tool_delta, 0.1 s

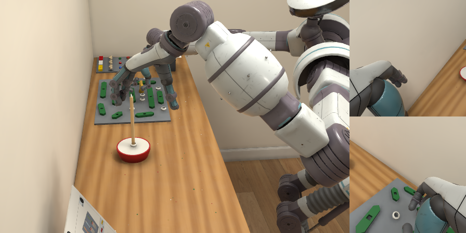R -160 816 1684, 4 99 -12, -95 0 -31, 19, tips 24 31 133, 25 85 135, 9 54 93. L -65 482 945, 0 100 0, 97 0 -25, 119, tips 21 14 152, 30 -130 154, 6 -130 154. Base. Camera 904, 1 49 87, 100 -1 0

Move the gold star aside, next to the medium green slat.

R449484493501495499500t500500500i500499500m500500500 L500500500500500500500 B500500500
